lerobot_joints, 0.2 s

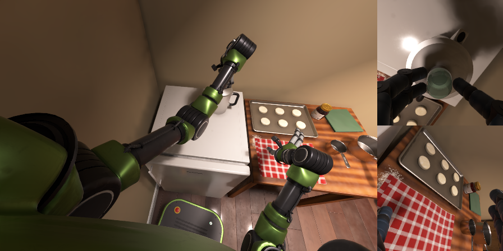R joints 12 -4 133 16 -106 25, 541 -291 968, 84 -19 -51, 36 -51 78, 126, tips 0 -75 146, 12 74 147, -12 74 147. L joints -19 54 65 -32 -94 -134, 746 47 1051, 0 -1 -100, 81 59 0, 33, tips 0 26 145, 12 -25 147, -12 -24 146. Torso joints 584. Base. Camera 101 22 1577, 52 18 -83, 32 -95 0
{"right_j1.pos": 12.2, "right_j2.pos": -3.5, "right_j3.pos": 133.0, "right_j4.pos": 16.4, "right_j5.pos": -106.3, "right_j6.pos": 24.8, "right_grip.pos": 100, "right_thumb_x.pos": 0.0, "right_thumb_y.pos": -74.9, "right_thumb_z.pos": 145.6, "right_index_x.pos": 11.5, "right_index_y.pos": 73.7, "right_index_z.pos": 146.7, "right_middle_x.pos": -11.5, "right_middle_y.pos": 73.7, "right_middle_z.pos": 146.7, "left_j1.pos": -19.4, "left_j2.pos": 54.4, "left_j3.pos": 65.5, "left_j4.pos": -31.7, "left_j5.pos": -93.7, "left_j6.pos": -134.0, "left_grip.pos": 27, "left_thumb_x.pos": 0.0, "left_thumb_y.pos": 25.7, "left_thumb_z.pos": 145.2, "left_index_x.pos": 11.5, "left_index_y.pos": -25.2, "left_index_z.pos": 146.6, "left_middle_x.pos": -11.5, "left_middle_y.pos": -24.5, "left_middle_z.pos": 146.2, "t1.pos": 584.0, "forward.pos": 0.0, "left.pos": 0.0, "turn_left.pos": 0.0}

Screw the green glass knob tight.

{"right_j1.pos": 12.2, "right_j2.pos": -3.6, "right_j3.pos": 133.0, "right_j4.pos": 16.4, "right_j5.pos": -106.3, "right_j6.pos": 24.8, "right_grip.pos": 100, "right_thumb_x.pos": 0.0, "right_thumb_y.pos": -74.8, "right_thumb_z.pos": 145.6, "right_index_x.pos": 11.5, "right_index_y.pos": 73.6, "right_index_z.pos": 146.8, "right_middle_x.pos": -11.5, "right_middle_y.pos": 73.6, "right_middle_z.pos": 146.8, "left_j1.pos": -20.6, "left_j2.pos": 60.7, "left_j3.pos": 52.5, "left_j4.pos": -41.7, "left_j5.pos": -104.7, "left_j6.pos": -107.8, "left_grip.pos": 29, "left_thumb_x.pos": 0.0, "left_thumb_y.pos": 27.7, "left_thumb_z.pos": 145.2, "left_index_x.pos": 11.5, "left_index_y.pos": -25.5, "left_index_z.pos": 146.6, "left_middle_x.pos": -11.5, "left_middle_y.pos": -26.5, "left_middle_z.pos": 146.2, "t1.pos": 584.1, "forward.pos": -0.2, "left.pos": -0.1, "turn_left.pos": 0.0}
